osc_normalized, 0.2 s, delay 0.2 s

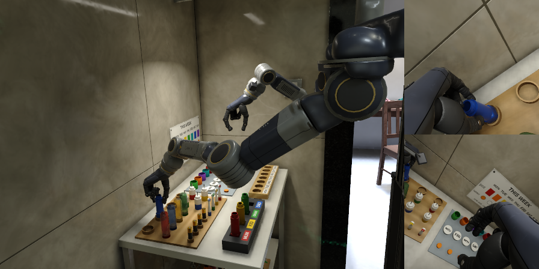R 443 -261 303, 0 0 -100, 100 -1 0, 39, tips 15 20 124, 24 73 125, 6 74 126, -10 41 66, -21 39 60. L 676 5 85, 0 0 -100, -100 1 0, 13, tips 15 -27 125, 15 -66 126, 6 -43 74, -10 -40 66, -22 -39 59. Base. Camera 154 843 545, 36 -90 -23, -93 -36 -6

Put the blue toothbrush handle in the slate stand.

[0.000, 0.000, 0.000, 0.000, 0.000, 0.000, 0.20, 0.000, 0.000, 0.000, 0.000, 0.000, 0.000, 0.000, 0.000, 0.000, 0.000, 0.000, 0.000, 0.000, 0.000, 0.000, -0.004, -0.004, 0.107, 0.000, 0.000, 0.000, 1.00, 0.002, -0.011, -0.004, 0.002, 0.013, -0.004, 0.000, -0.001, -0.009, 0.000, 0.001, -0.010, 0.001, -0.006, -0.009, 0.000, 0.000, 0.000]
